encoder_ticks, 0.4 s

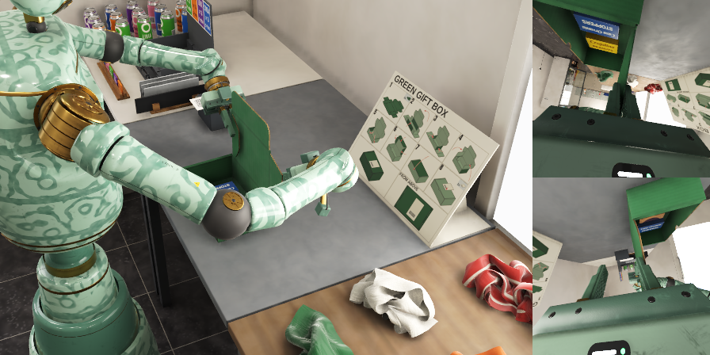R joints 58 44 -58 69 144 -84 -58, 533 -199 1008, 2 82 -57, -100 2 -1, 50. L joints 57 38 -67 84 130 -65 -51, 490 71 988, -2 -83 -56, 100 -2 -1, 7. Torso joints 411. Base. Camera -85 -1291 1903, 36 73 -59, 90 -44 -1
2704,2545,1392,2834,3683,1089,1388,50,2694,2477,1290,3001,3527,1309,1468,7,411,0,0,2048

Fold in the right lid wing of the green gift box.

2635,2607,1390,3045,3596,1224,1444,50,2693,2477,1290,3002,3527,1310,1468,6,411,0,0,2048
